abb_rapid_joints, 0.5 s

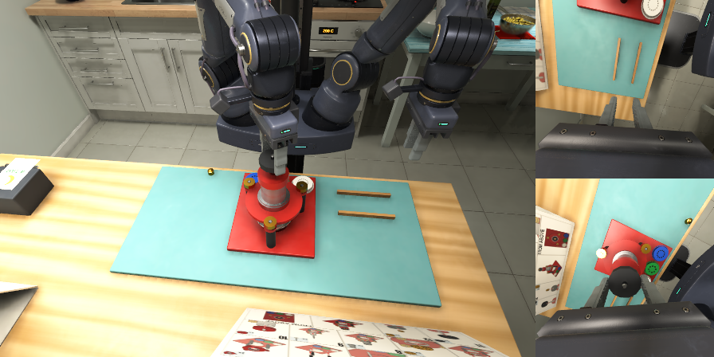R joints -45 40 -20 69 -5 82 90, 487 7 1093, 0 0 -100, -87 -49 0, 56. L joints 43 11 48 98 -29 78 -73, 407 296 1070, 0 0 -100, -100 -9 0, 28. Torso joints 513. Base. Camera 912 59 1495, -67 -10 -73, -12 99 -3
T_ROB_R: MoveAbsJ [-44.5,40.2,-19.7,69.0,-4.9,82.0,90.1], vmax, fine, tool0;
T_ROB_R: g_MoveTo 56.1;
T_ROB_L: MoveAbsJ [43.2,11.0,48.1,98.2,-28.9,77.8,-73.1], vmax, fine, tool0;
T_ROB_L: g_MoveTo 27.8;
Set_torso [512.8];
Set_base [0.0,0.0,0.0];

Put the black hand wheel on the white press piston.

T_ROB_R: MoveAbsJ [-44.6,40.2,-19.7,68.9,-4.8,82.2,90.1], vmax, fine, tool0;
T_ROB_R: g_MoveTo 70.1;
T_ROB_L: MoveAbsJ [43.3,11.0,48.1,98.2,-28.8,77.7,-73.1], vmax, fine, tool0;
Set_base [-0.1,-0.1,0.0];
